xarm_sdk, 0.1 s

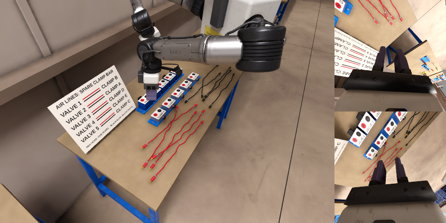R 364 -128 415, -39 -5 -92, -92 5 39, 26. L 524 192 413, 10 12 -99, 38 91 15, 26. Base. Camera 716 713 885, -31 -63 -71, -90 44 1
right.set_servo_cartesian([364.2, -128.1, 414.7, 157.2, -3.5, -91.6])
right.set_gripper_position(234)
left.set_servo_cartesian([523.8, 192.0, 413.4, 171.2, 2.6, 156.7])
left.set_gripper_position(233)
base.move(0.0, 0.0, 0.0)

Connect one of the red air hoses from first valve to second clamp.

right.set_servo_cartesian([361.1, -120.6, 385.9, 155.6, -1.2, -82.6])
left.set_servo_cartesian([530.7, 199.4, 385.0, 171.3, 4.1, 157.4])
base.move(-0.2, -0.1, 0.0)
